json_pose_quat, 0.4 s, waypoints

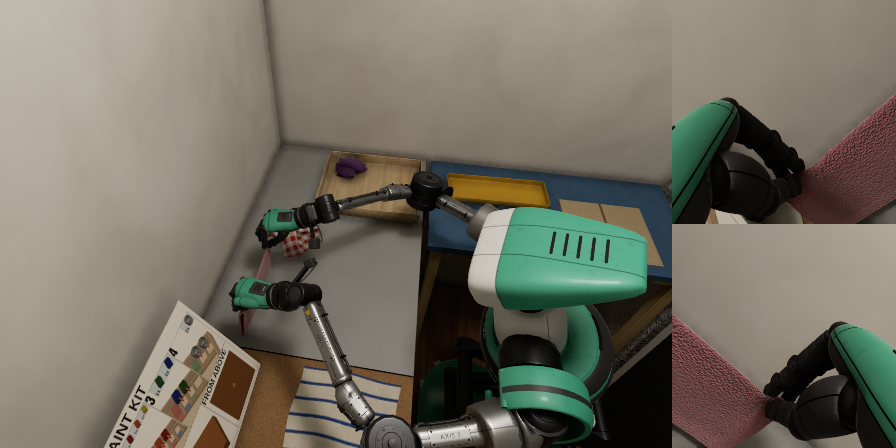R 762 -149 948, 41 0 -91, 90 18 40, 0, tips 16 38 125, 24 51 126, 5 51 125, -10 43 56, -22 42 50. L 755 55 953, 41 -1 -91, -90 16 -40, 0, tips 15 -38 125, 25 -52 126, 8 -52 125, -10 -43 56, -22 -41 51. Base. Camera 415 575 1861, 14 -67 -73, -98 -20 0
{"right": {"position": [0.762, -0.149, 0.948], "rotation": [0.160, 0.628, 0.750, 0.132], "gripper": 0.000, "thumb": [0.016, 0.038, 0.125], "index": [0.024, 0.051, 0.126], "middle": [0.005, 0.051, 0.125], "ring": [-0.010, 0.043, 0.056], "little": [-0.022, 0.042, 0.050]}, "left": {"position": [0.755, 0.055, 0.953], "rotation": [0.157, -0.635, 0.744, -0.137], "gripper": 0.000, "thumb": [0.015, -0.038, 0.125], "index": [0.025, -0.052, 0.126], "middle": [0.008, -0.052, 0.125], "ring": [-0.010, -0.043, 0.056], "little": [-0.022, -0.041, 0.051]}, "base": [0.000, 0.000, 0.000]}

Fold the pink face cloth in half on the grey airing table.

{"right": {"position": [0.730, -0.150, 0.913], "rotation": [0.185, 0.620, 0.746, 0.155], "thumb": [0.020, 0.075, 0.106], "index": [0.018, 0.032, 0.117], "middle": [0.005, 0.035, 0.116], "ring": [-0.010, 0.044, 0.056], "little": [-0.021, 0.042, 0.050]}, "left": {"position": [0.724, 0.055, 0.917], "rotation": [0.187, -0.629, 0.737, -0.162], "thumb": [0.019, -0.074, 0.107], "index": [0.018, -0.032, 0.117], "middle": [0.005, -0.036, 0.115], "little": [-0.021, -0.042, 0.052]}}
